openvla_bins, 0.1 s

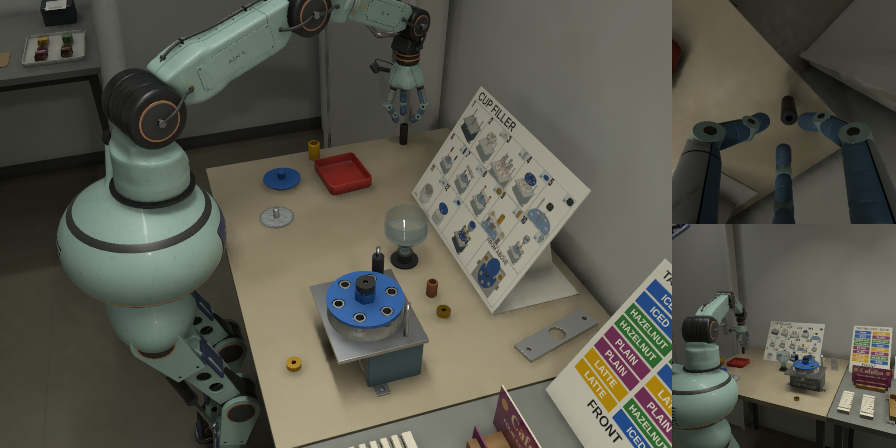R 179 -286 1701, 1 79 62, 86 -33 40, 35, tips 0 -25 146, 22 13 147, -22 12 146. Base. Camera 1727, -2 -78 -62

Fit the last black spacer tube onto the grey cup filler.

128 127 129 128 128 128 62 128 128 128 128 128 128 128 128 128 128 128 128
